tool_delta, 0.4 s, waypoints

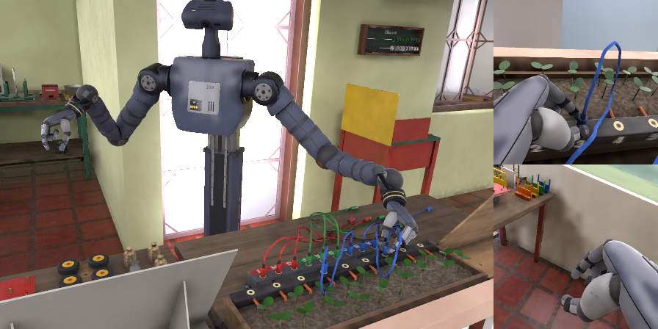R -630 397 1271, 5 92 -39, -84 -17 -52, 15, tips 15 25 124, 15 68 126, 6 43 74, -10 40 66, -21 39 59. L 393 521 901, -51 73 -46, -59 8 80, 2, tips 16 -34 125, 17 -56 126, 7 -45 62, -10 -43 56, -22 -42 51. Base. Camera 611, 1 32 95, 100 -4 0

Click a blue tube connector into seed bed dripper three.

R503500501500500500499t500500500i500500500m500500500r500500499l500500500 L488501513501499502499t503464483i506534481m500500501r500499500l500500500
